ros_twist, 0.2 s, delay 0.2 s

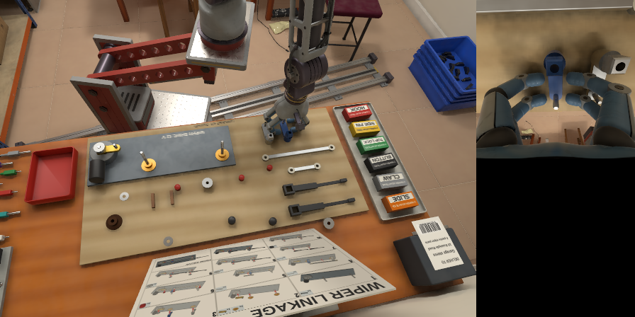R 535 -325 806, 0 0 -100, -95 -30 0, 29, tips 18 -22 131, 18 23 131, -18 23 130, -18 -22 130. Base. Camera 405 -814 1508, 0 46 -89, 99 11 5

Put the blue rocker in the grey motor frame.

twist: {linear: {x: 0.000, y: 0.000, z: 0.000}, angular: {x: 0.00, y: 0.00, z: 0.00}}
gripper: {position: 0.017}
thumb: {thumb_x: 0.000, thumb_y: 0.007, thumb_z: 0.000}
index: {index_x: 0.000, index_y: -0.015, index_z: -0.001}
middle: {middle_x: 0.000, middle_y: -0.015, middle_z: 0.000}
ring: {ring_x: 0.000, ring_y: 0.014, ring_z: -0.001}
cmd_vel: {linear: {x: 0.000, y: 0.000}, angular: {z: 0.00}}
